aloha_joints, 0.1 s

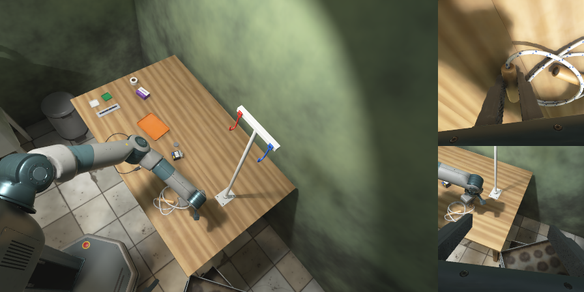R joints 61 27 -44 128 -113 84 18, 552 21 534, 33 68 -66, 90 -43 0, 128. L joints 28 44 -50 78 -140 91 149, 489 491 25, -20 31 -93, -84 -54 0, 20. Torso joints 911. Camera 564 32 1423, 2 50 -87, 97 20 13
[0.481, 0.765, -0.866, 1.366, -2.438, 1.593, 2.602, 0.16, 1.057, 0.475, -0.773, 2.231, -1.965, 1.459, 0.320, 1.00, 0.911]

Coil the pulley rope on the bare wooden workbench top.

[0.479, 0.758, -0.869, 1.345, -2.444, 1.576, 2.596, 0.00, 1.057, 0.475, -0.773, 2.232, -1.965, 1.459, 0.320, 1.00, 0.911]
